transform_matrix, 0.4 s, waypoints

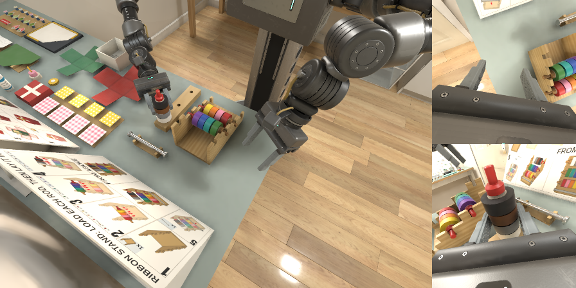R 609 -99 903, 49 85 -17, 87 -50 0, 48. L 624 244 982, 40 -23 -89, -50 -87 0, 66. Camera 903 304 1437, -45 -29 -84, -58 81 3
right matrix: 0.084 0.866 0.493 0.609 0.148 -0.501 0.853 -0.099 0.985 0.001 -0.170 0.903; gripper: 0.048
left matrix: 0.772 -0.498 0.396 0.624 -0.444 -0.867 -0.226 0.244 0.456 -0.001 -0.890 0.982; gripper: 0.066

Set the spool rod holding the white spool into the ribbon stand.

right matrix: 0.319 0.815 0.483 0.610 0.121 -0.540 0.833 -0.087 0.940 -0.207 -0.271 0.967; gripper: 0.038
left matrix: 0.771 -0.498 0.397 0.623 -0.444 -0.867 -0.227 0.244 0.457 -0.001 -0.889 0.982
